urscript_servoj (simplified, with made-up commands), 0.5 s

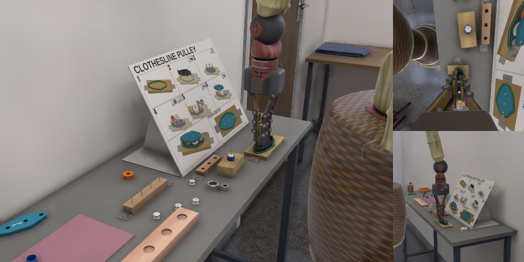R joints -2 8 49 110 0 14 -111, 406 11 834, -1 0 -100, 92 39 -1, 6. Torso joints 266. Camera -269 751 1264, 73 -57 -39, -61 -79 0
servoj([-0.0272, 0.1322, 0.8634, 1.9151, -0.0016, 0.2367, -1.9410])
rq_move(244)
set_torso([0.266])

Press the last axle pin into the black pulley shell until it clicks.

servoj([-0.0255, 0.1452, 0.8717, 1.9069, -0.0010, 0.2237, -1.9432])
rq_move(255)
